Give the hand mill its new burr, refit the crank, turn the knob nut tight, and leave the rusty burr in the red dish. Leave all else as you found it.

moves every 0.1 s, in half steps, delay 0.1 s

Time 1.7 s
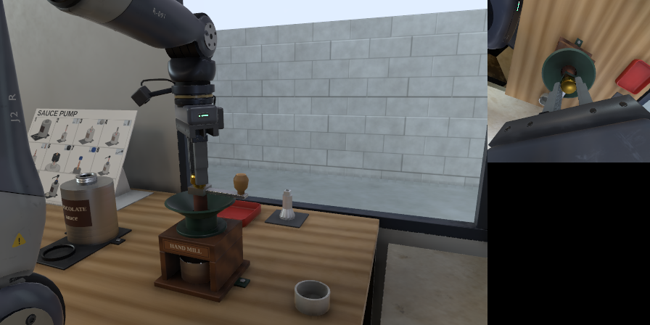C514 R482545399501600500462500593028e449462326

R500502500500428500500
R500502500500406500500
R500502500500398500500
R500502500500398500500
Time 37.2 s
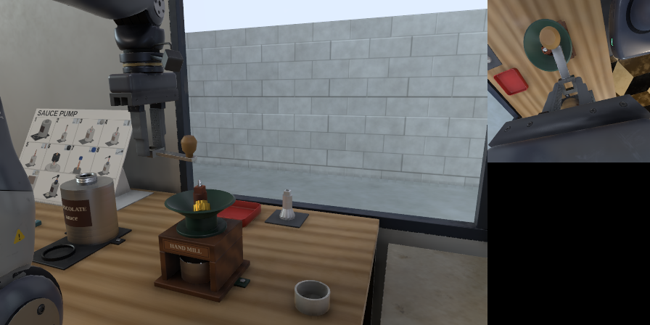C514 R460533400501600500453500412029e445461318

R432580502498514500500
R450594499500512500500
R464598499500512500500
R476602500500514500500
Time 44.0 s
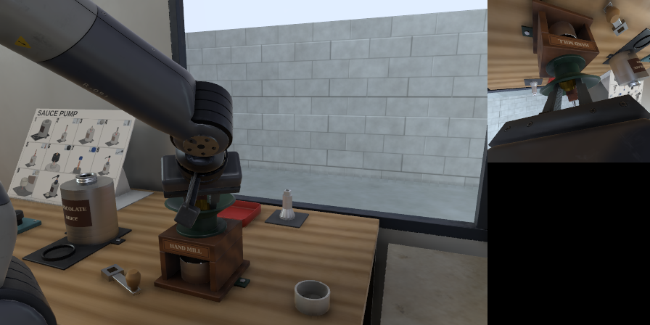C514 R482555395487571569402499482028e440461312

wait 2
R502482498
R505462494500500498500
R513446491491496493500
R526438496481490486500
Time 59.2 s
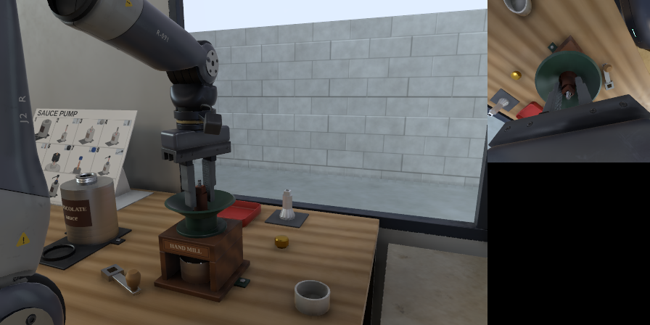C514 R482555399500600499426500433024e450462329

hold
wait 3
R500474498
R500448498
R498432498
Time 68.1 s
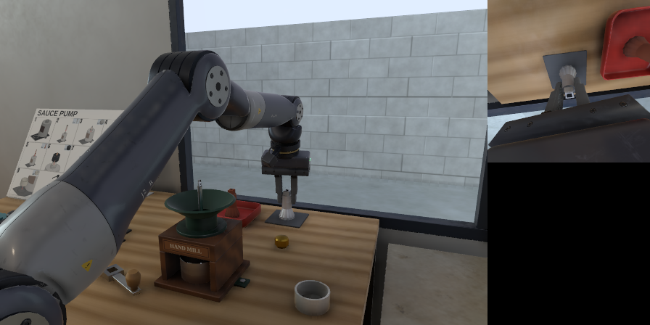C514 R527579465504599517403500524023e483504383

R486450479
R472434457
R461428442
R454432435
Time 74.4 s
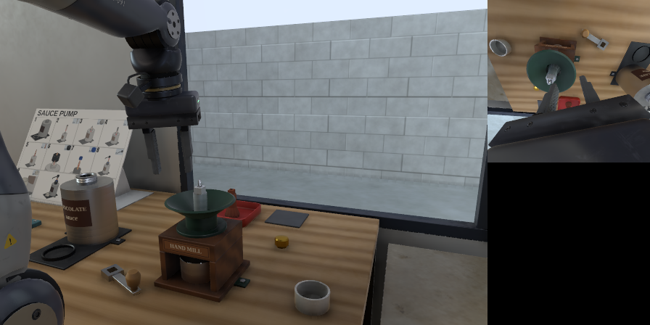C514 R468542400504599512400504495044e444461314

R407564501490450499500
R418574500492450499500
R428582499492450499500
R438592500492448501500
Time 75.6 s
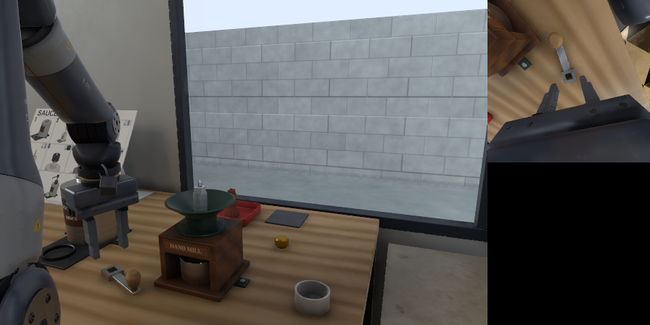C514 R439578400500600500431500427044e443463336

R500554500
R500556500
R500540500
R500522498
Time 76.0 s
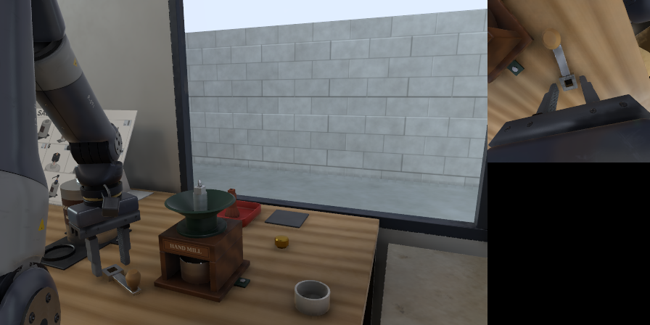C514 R439588400500600500431500427044e443465343

hold
hold
R502500500500500500468
hold
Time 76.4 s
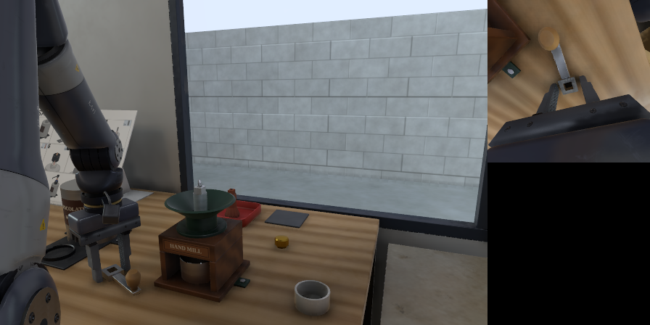C514 R439590400500600500431500427043e442466346

hold
R500498498
hold
hold
hold
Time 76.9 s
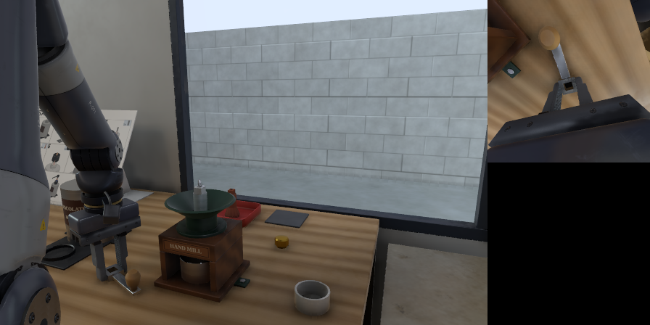C514 R439590400500600500431500427029e442466346

R500486498
R502470498500498500500
R502440500500494500500
R504412498500492500500
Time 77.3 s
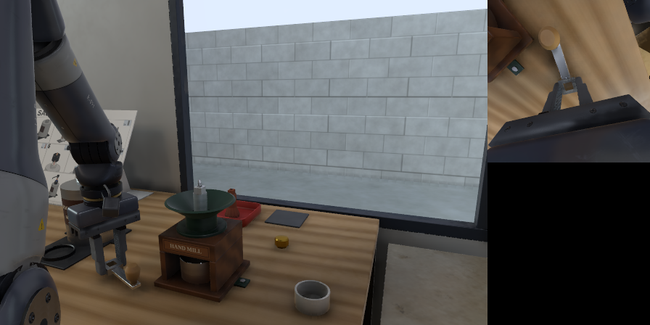C514 R439585400500600500432500426029e443465343

R506396499500490500500
R510392497498488498500
R516396498498488498500
R522396498498488500500
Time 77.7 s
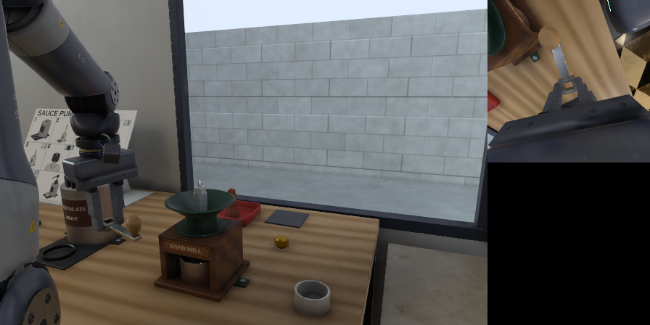C514 R441563400501600500439500421029e444462328

R530398499498488500500
R540400498500488498500
R555412497500488498500
R570426499498488498500
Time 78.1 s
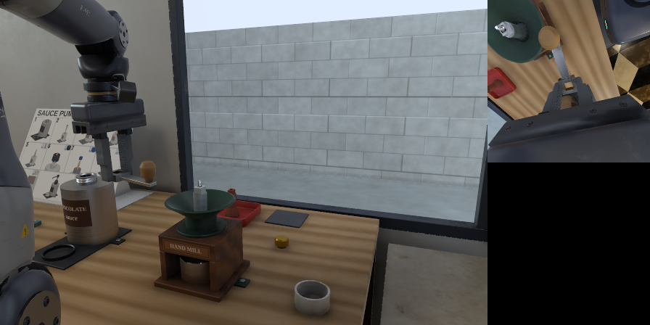C514 R448541400501600500446501416029e444461319

R589450498498488498500
R601478497498488498500
R603512496498488498500
R597536497500488498500
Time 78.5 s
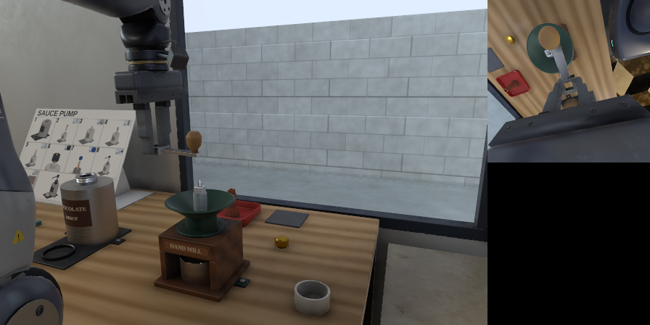C514 R467532400501600499454500411029e445461319

R577546497500490498500
R550544499500494498500
R524530498500496498500
hold
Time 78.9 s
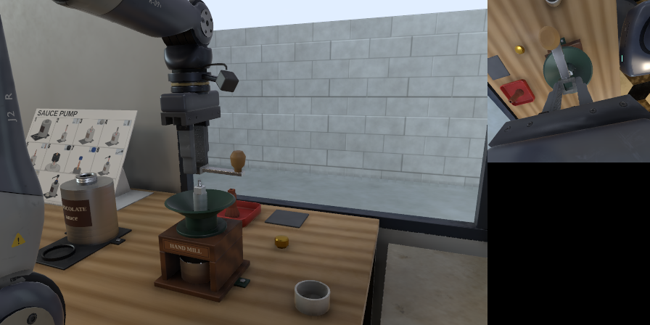C514 R482541399501600499460500408029e448462324

hold
hold
R500514500
R500528500
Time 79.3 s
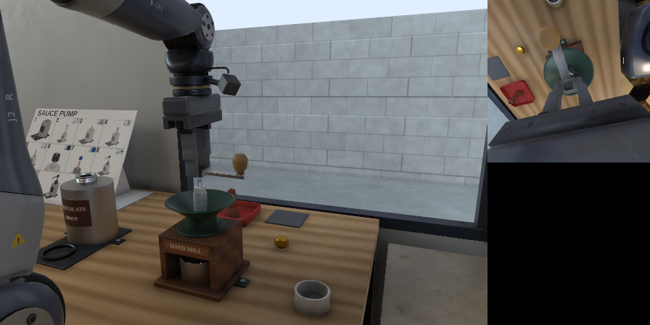C514 R482542399502600499460500408029e448462325

R500530500
R500522500
R500520498
R502516498
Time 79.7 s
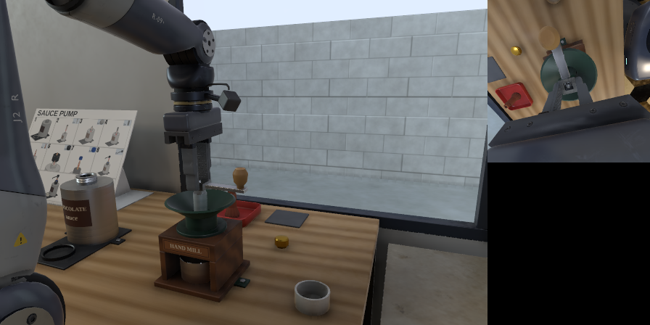C514 R482548400502600499460500408029e449462326

R502510498
hold
hold
R500502498500500500515
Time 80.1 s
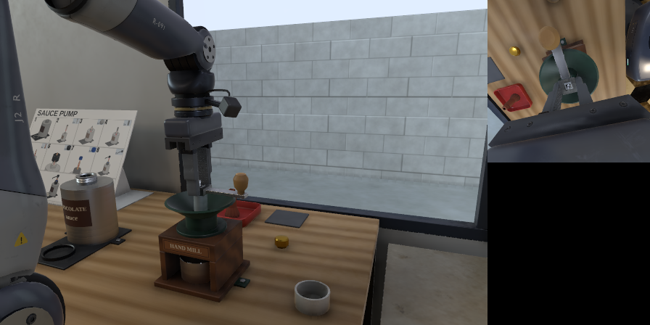C514 R482550399502600499460500408029e449462327

hold
R500500500
hold
R500484500
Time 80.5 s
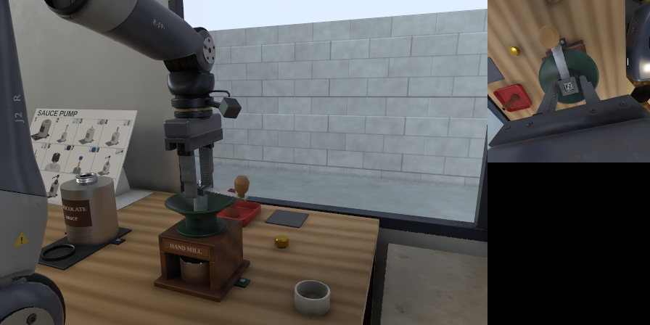C514 R482550399502600499460500408044e449462327

R500456498
R510446505500496500500
R527456517500490500500
R547482531498482500500
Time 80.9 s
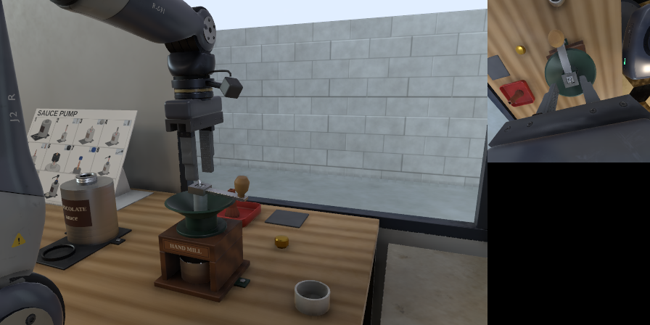C514 R483542401502600499462500407044e449462326

R564512542500478500500
R572536549500476502500
R572548549500476502500
R568556547500474500500
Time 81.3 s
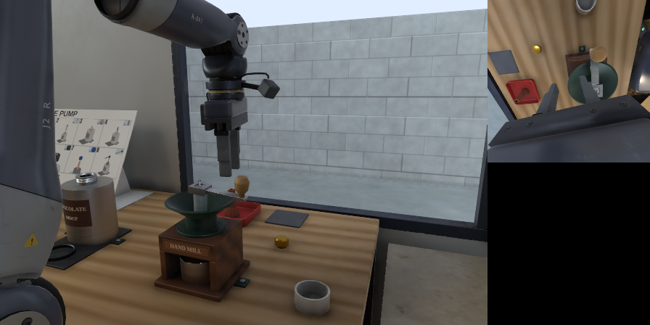C514 R497546410501600499478499402044e456464337

R564560544502474498500
R563564540502474500500
R559568540500474500500
R553574537500474500500
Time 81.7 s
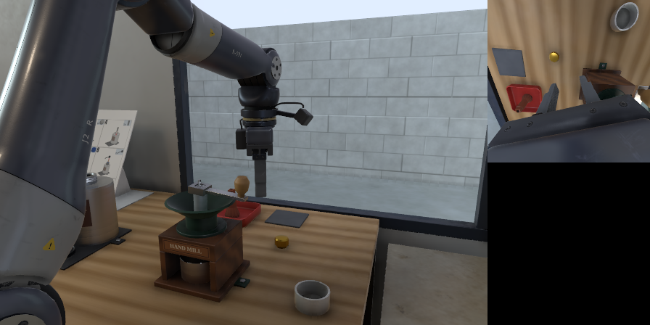C514 R511559420500600499498499400044e467471351

R545580532502474500500
R534574521502478500500
R521564512502482500500
R508542505502488498500
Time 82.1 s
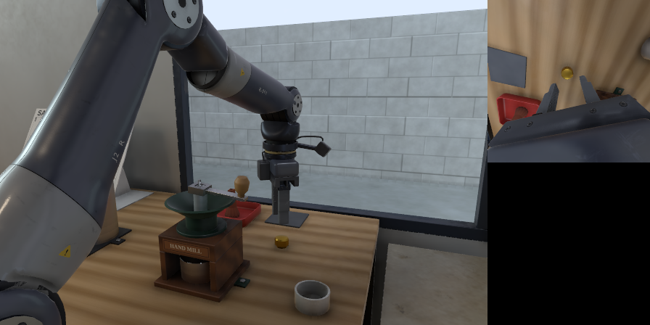C514 R520576426500600499516499401044e476481362

R502520500
hold
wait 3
R498496498
hold
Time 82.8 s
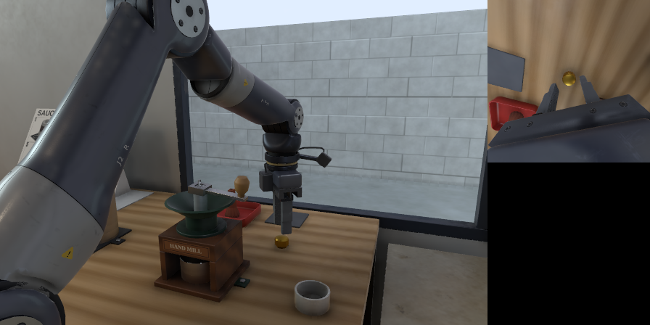C514 R520580427500600500520500402044e478483364

hold
hold
R498522498
R496544498
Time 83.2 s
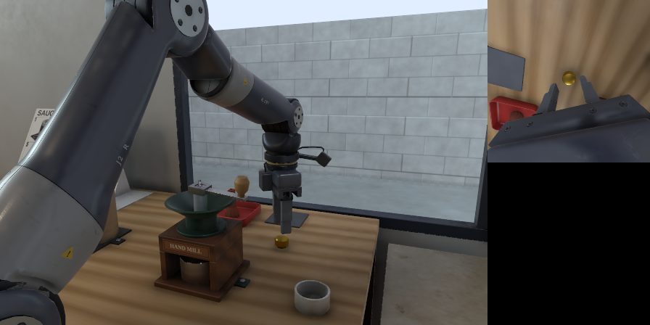C514 R520580427500600500520500402044e478483364

R496546498
R498532498
R498516498
hold
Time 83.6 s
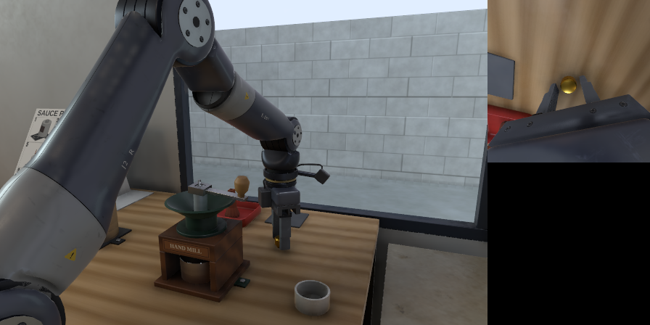C514 R520589427500600500520500402044e479486367

hold
R500498498500500500468
hold
hold
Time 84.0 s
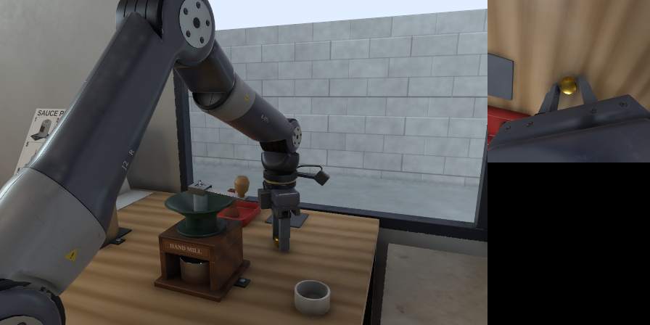C514 R519590427500600500520500402034e479486367

hold
hold
hold
R500488500
R498470498500498500500
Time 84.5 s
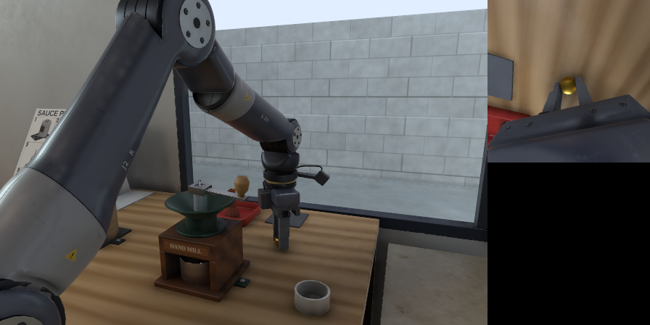C514 R519589427500600500520500402028e479486367

R494440495500490500500
R491416491500480500500
R481404486500474500500
R472404479500472500500
